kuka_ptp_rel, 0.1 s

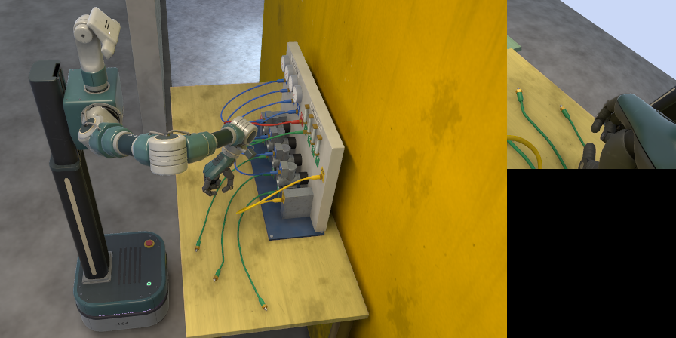R joints 123 47 -131 104 -63 106 35, 418 -285 152, 9 -21 -97, -96 -26 -4, 7, tips 17 31 106, 18 63 108, 6 43 74, -10 40 66, -21 39 60. Torso joints 623. Base. Camera 310 -1386 1295, 14 72 -68, 99 -15 5

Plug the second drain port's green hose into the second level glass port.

PTP_REL {A1 -1.05, A2 3.06, A3 -1.49, A4 0.66, A5 0.05, A6 -1.67, A7 3.78}
GRIP(6.8)
